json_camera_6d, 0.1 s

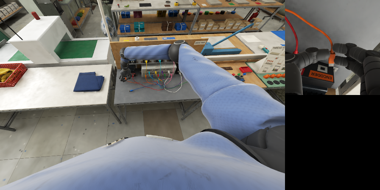R -189 -177 1089, -11 42 90, -90 34 -27, 5, tips 0 -16 159, 15 9 160, -15 14 160. Base. Camera 879, 0 -52 -85
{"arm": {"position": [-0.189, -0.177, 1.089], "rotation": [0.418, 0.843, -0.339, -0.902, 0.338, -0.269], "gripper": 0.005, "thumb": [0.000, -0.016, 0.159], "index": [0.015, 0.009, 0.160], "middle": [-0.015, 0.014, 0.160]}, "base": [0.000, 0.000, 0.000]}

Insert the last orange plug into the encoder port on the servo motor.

{"arm": {"position": [-0.191, -0.181, 1.097], "rotation": [0.272, 0.889, -0.368, -0.958, 0.213, -0.194], "gripper": 0.000, "thumb": [0.000, -0.002, 0.149], "index": [0.015, -0.003, 0.154], "middle": [-0.015, 0.003, 0.154]}, "base": [0.000, 0.000, 0.000]}
